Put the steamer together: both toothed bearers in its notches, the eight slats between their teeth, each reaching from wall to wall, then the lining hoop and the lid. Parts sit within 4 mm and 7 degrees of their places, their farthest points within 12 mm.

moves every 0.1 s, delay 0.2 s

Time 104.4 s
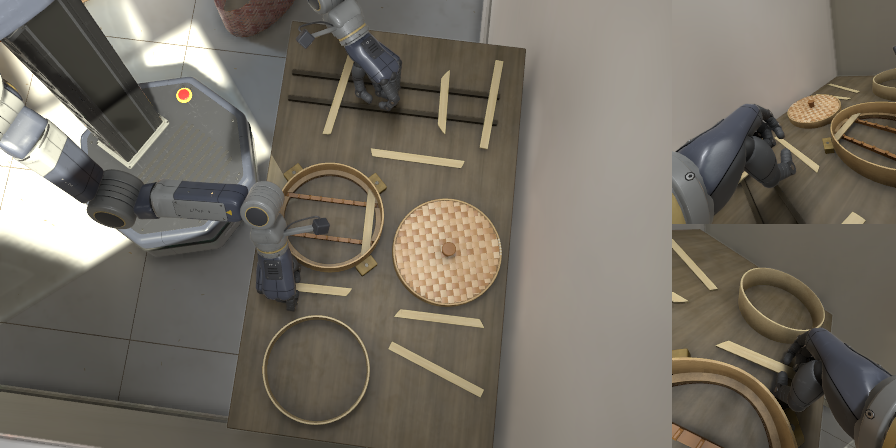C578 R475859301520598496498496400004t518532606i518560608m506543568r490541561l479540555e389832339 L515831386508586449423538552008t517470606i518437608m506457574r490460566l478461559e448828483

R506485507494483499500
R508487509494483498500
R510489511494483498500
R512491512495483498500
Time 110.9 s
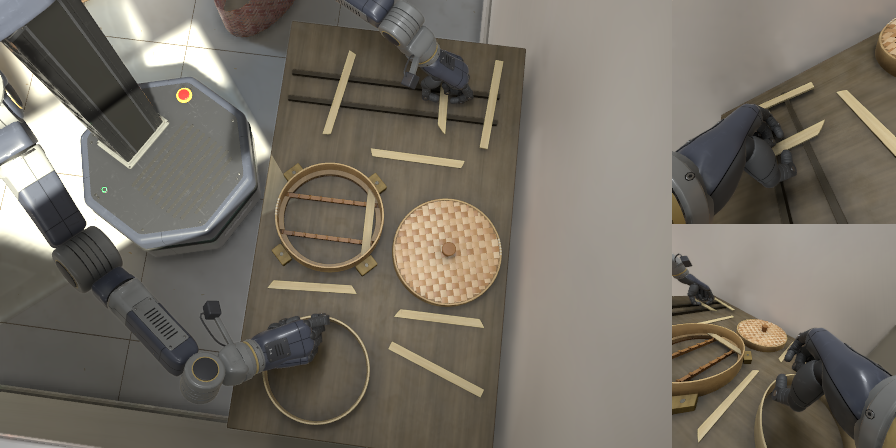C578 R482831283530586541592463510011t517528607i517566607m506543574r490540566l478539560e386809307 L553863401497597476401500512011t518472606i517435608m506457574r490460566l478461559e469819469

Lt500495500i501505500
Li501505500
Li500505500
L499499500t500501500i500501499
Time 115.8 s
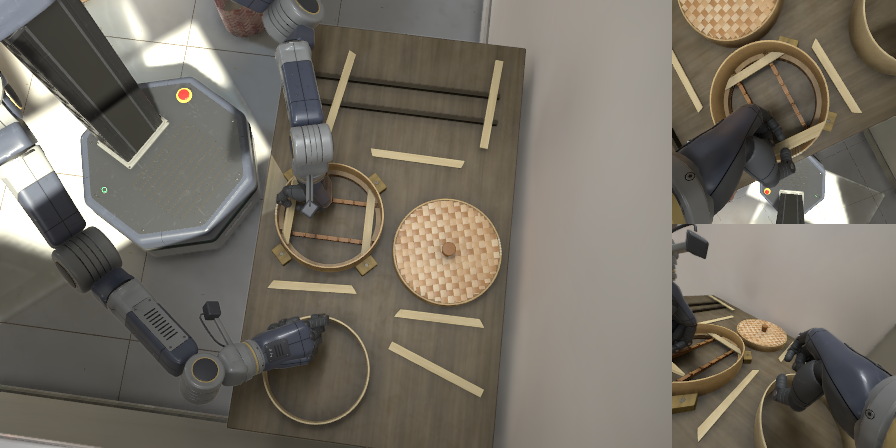C578 R482831283530586541592463510011t517528607i517566607m506543574r490540566l478539560e386809307 L472849339433573486425434511005t518468606i518440608m506457569r491459561l479460555e474813426

L499519502
L498518502
L498515501e499502501
L498511501
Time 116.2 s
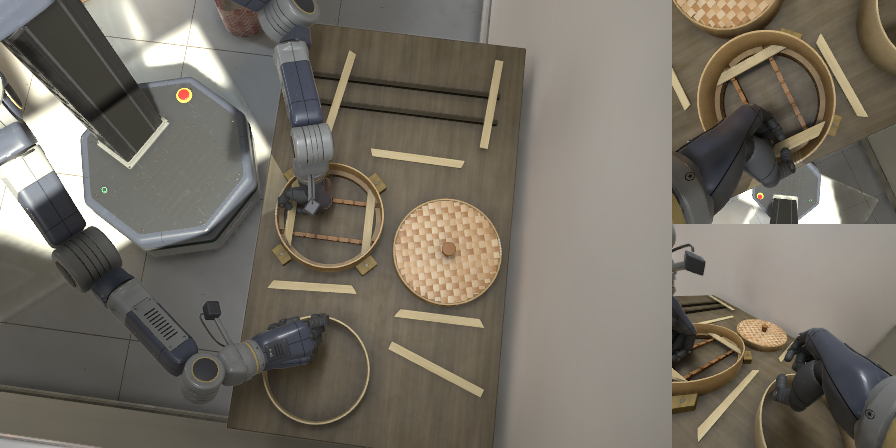C578 R482831283530586541592463510011t517528607i517566607m506543574r490540566l478539560e386809307 L472857340434573482425434511005t518468606i518440608m506457569r491459561l479460555e472818428

L500506501500500500500
L500503501t500499500
Lt500499500i500501500
Lt500501500i500499500
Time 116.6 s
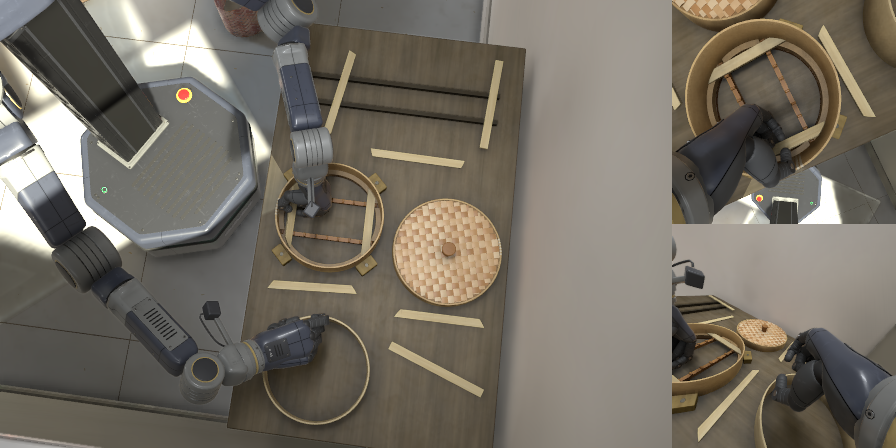C578 R482831283530586541592463510011t517528607i517566607m506543574r490540566l478539560e386809307 L472860339434573482425435511005t518468606i518440608m506457569r491460560l479460555e472818429

Lt500503501i500498500
hold
Lt500500499
Lt500499499
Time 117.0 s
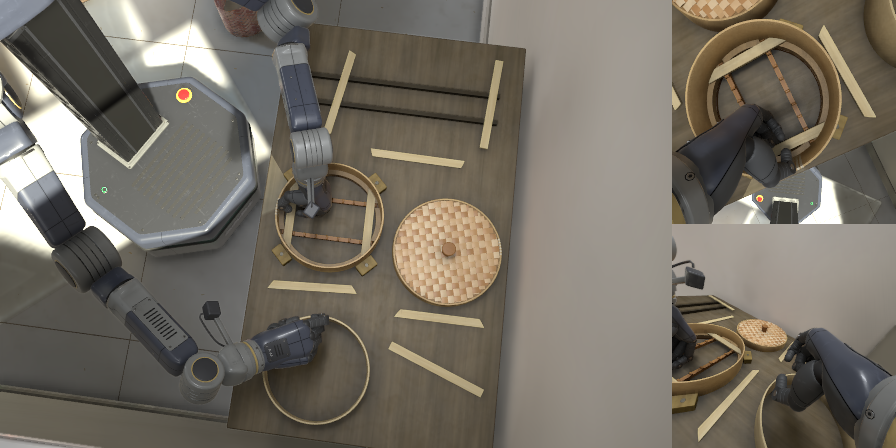C578 R482831283530586541592463510011t517528607i517566607m506543574r490540566l478539560e386809307 L472860339434573482425435510008t518471607i518439608m506457569r491460560l479460555e472818429

hold
Lr500499502
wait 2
R499500502500501500500 L500499502
R499501503500504501500 L502495504499501499500r499499502
R498503504500507502500 L505490508498502496500
R498504505499510502500 L508486511498503493500i500498500m500500502r500500502l500500501
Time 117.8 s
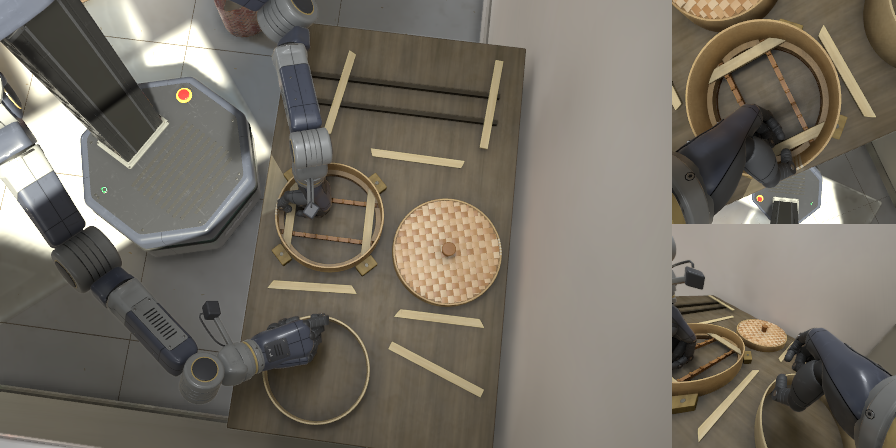C578 R482831283531586540593463508011t517528607i517566607m506543574r490540566l478539560e385811308 L472859340434573482425435510007t518470606i518438608m506457569r491459561l479460555e472818429

R497506507500513503500e484519507 L512482516497504490500m500500504r500500502l500500502
R497508508500516503500 L516479520496505487500m500500504r500500502
R498509508500518503500 L519479523495505486500m500500503r500500502l500500502
R498509509501518504500 L520480524494506485500m500500502
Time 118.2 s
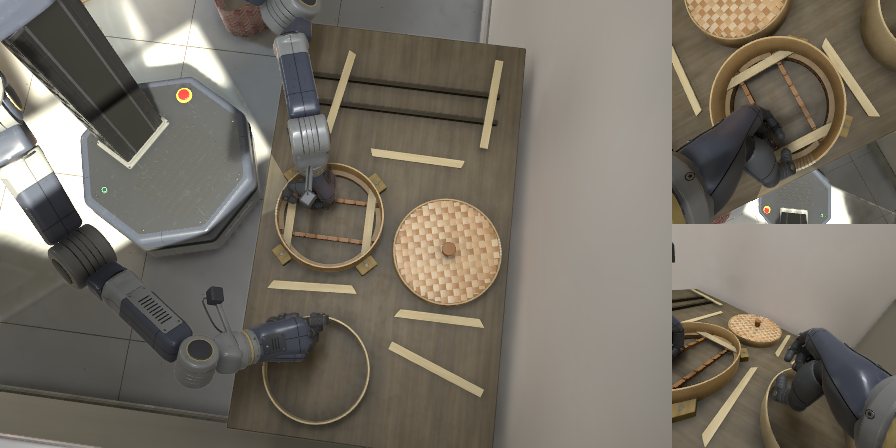C578 R481835285534588533594467489011t517528607i517566607m506543574r490540566l478539560e378819311 L478852346446582482416448518008t518470606i518437608m506457572r490459564l479460557e474818436

R498508509501518504500 L521481525493507484500r500501501e502500531
R498508508501518503500 L521482525493507484500r500501501l500501501
R498509508502518503500 L521482525493507484500
R498509508502518503500 L521484526492507484500
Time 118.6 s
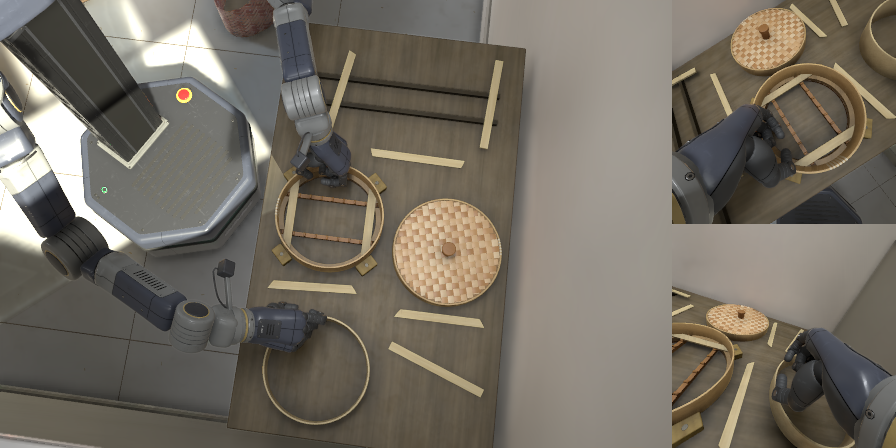C578 R481838288537589526590472466011t517528607i517566607m506543574r490540566l478539560e373828318 L487845356462590479409469529008t518470606i518436608m506457574r490459565l478460558e474818450

R497509508502518503500 L522486527492507485500e486507537
R497509508502518504500 L522488527491507485500l501500501e482507537
R498509508503518504500 L523489527491507485500
R498510508503519503500 L523491528490507486500
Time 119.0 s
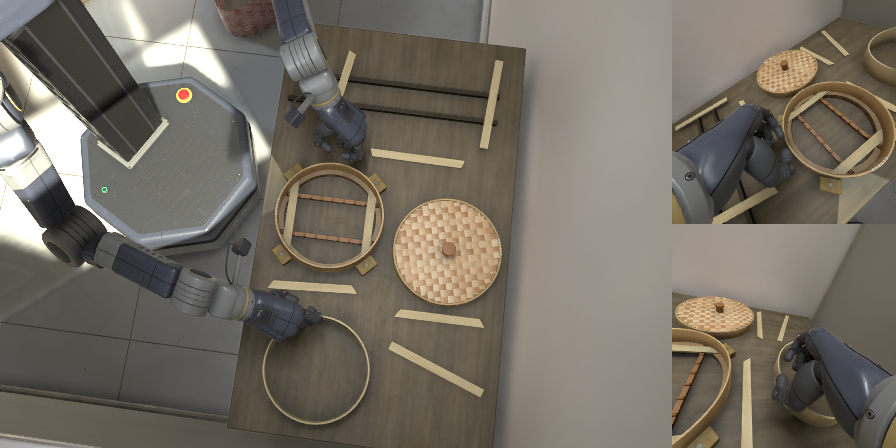C578 R480842291539590518578478442011t517528607i517566607m506543574r490540566l478539560e372832324 L498838367482594471409495541008t518470606i518436608m506457574r490460566l478461559e468822466

R498510507503519502500 L523492527490507486500
R498509507503518502500 L522492526490507487500e473506527
R497509507503518503500 L518493523492506489500e479502523
R498510507503518502500 L515495519493505491500e484501517
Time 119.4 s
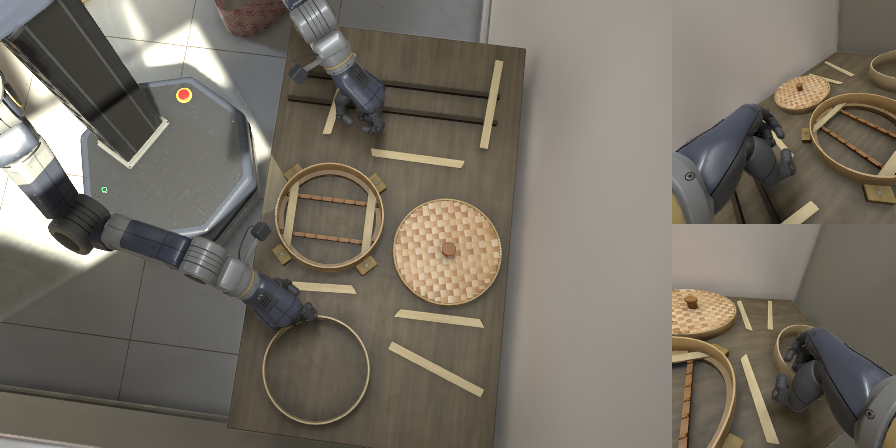C578 R479847294539591510557485420011t517528607i517566607m506543574r490540566l478539560e374835330 L510834380500590457417524550008t518470606i518436608m506457574r490460566l479461560e455826479

R498509507504519502500 L510496512495503494500e490500511
R498509507504519502500 L506497507497502496500
R498509507504518501500 L502499503
R497509507504518501500
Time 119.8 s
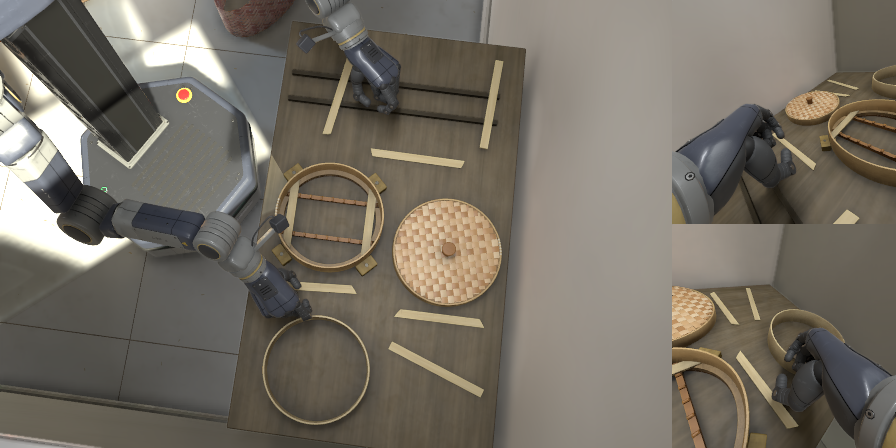C578 R479851297538592505536490407011t517528607i517566607m506543574r490540566l478539560e378836334 L515832385506586450422536552008t518470606i518436608m506457574r490460566l479461560e450826485

R497509507504518501500
R498509506503517500500
R498507505503514500500
R498505505503511500500 L499499500
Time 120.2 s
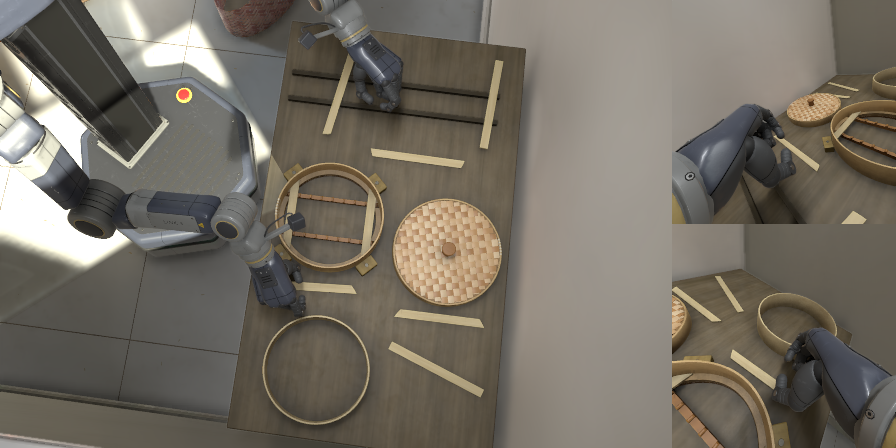C578 R478856299538593500510496401011t517528607i517566607m506543574r490540566l478539560e382835337 L516832386507586450423537552008t518470606i518436608m506457574r490460566l479461560e449826485

R498504503502508500500
R498502502501505500500
hold
hold
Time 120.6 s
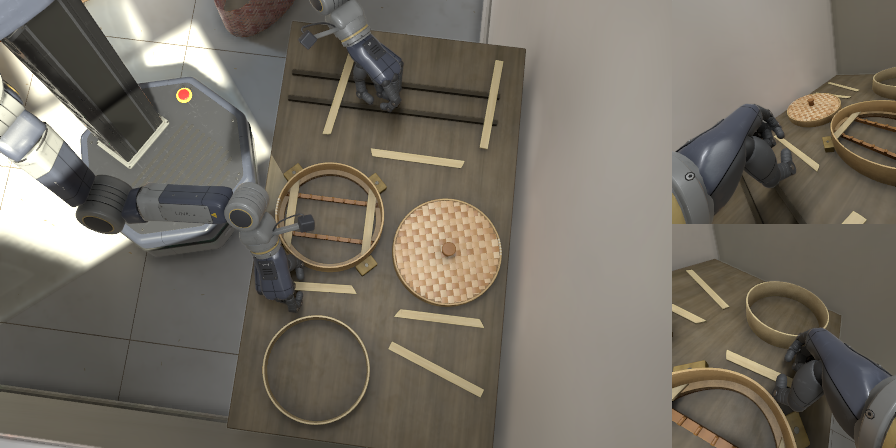C578 R478858301538593497494500400011t517528607i517566607m506543574r490540566l478539560e385834338 L516832386507586450423536552008t518470606i518436608m506457574r490460566l479461560e450826485

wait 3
L498499500
hold
R499500500t501499499 L498499500
hold
hold
R499502500500501500500
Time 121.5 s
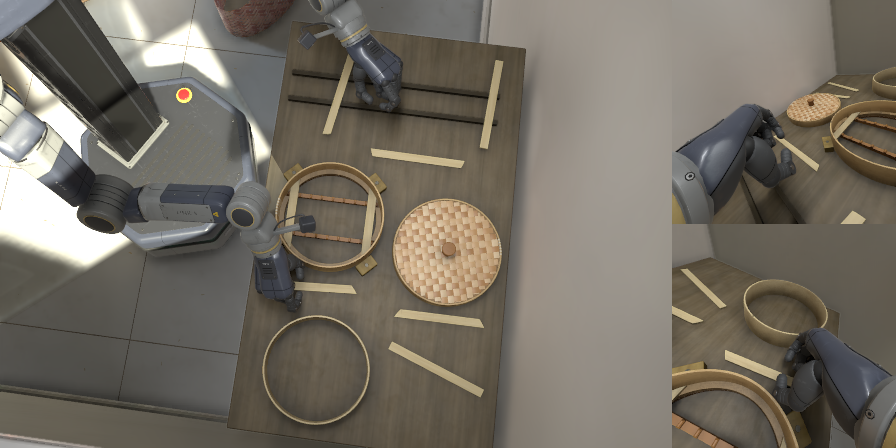C578 R477858301538593497493500400011t517528605i517566607m506543574r490540566l478539560e385834338 L516832386507586450423536552008t518470606i518436608m506457574r490460566l479461560e449826485

R500506500t501499501
R500511501
R499514501500500501500
R499513501t500499501
R499510500
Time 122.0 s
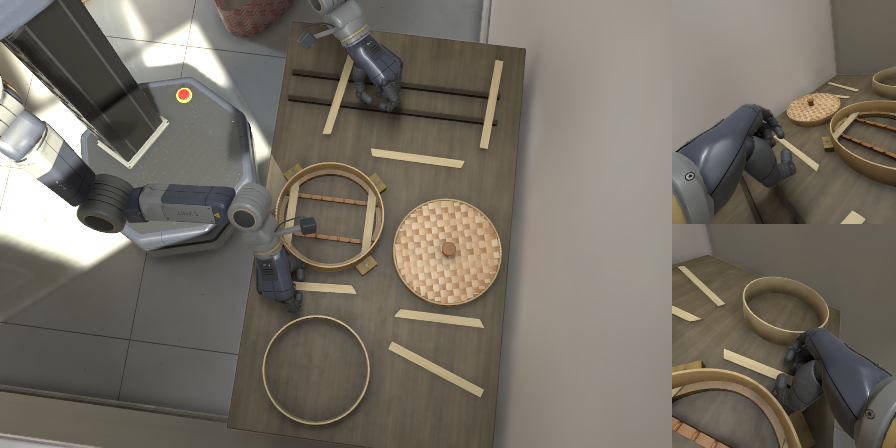C578 R478862301537593497493500400011t518529606i517566607m506543574r490540566l478539560e384835339 L516832386507586450423536552008t518470606i518436608m506457574r490460566l479461560e449826485

R499507500t500498501
R499504500
hold
Rt500499500
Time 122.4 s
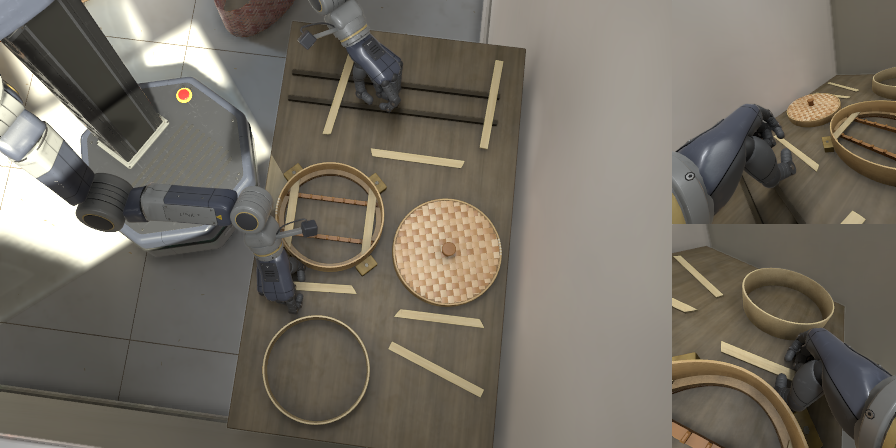C578 R478866301537593497493500400011t518528607i517566607m506543574r490540566l478539560e384835339 L516832386507586450423536552008t518470606i518436608m506457574r490460566l479461560e449826485

Rt500503500i501496500
Rt500504500
Rt500504500i500496501
Rt500503500i500496501
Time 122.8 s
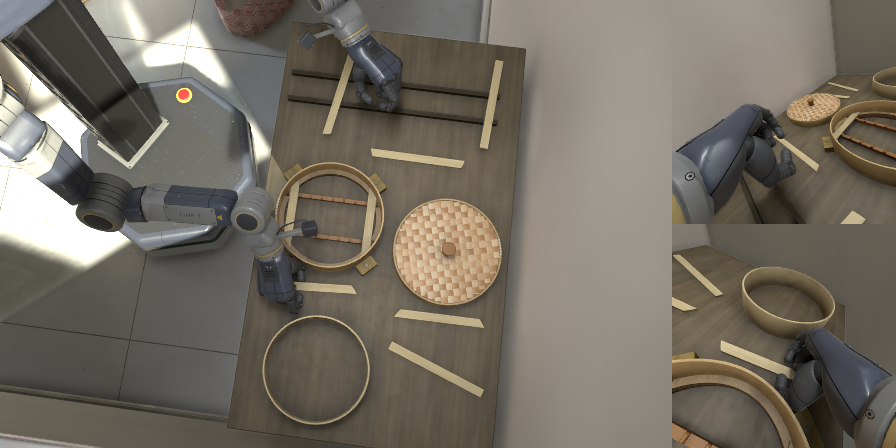C578 R478866301537593497493500400008t518530607i518563607m506543574r490540566l478539560e384835339 L516832386507586450423536552008t518470606i518436608m506457574r490460566l479461560e449826485

Ri500495500
Rt500502500i501494500
R499500500t500499499i500498499l501500499
Rt500501498i500498498m500500497r500501498l501500498
Ri500499498r500500497l501500497
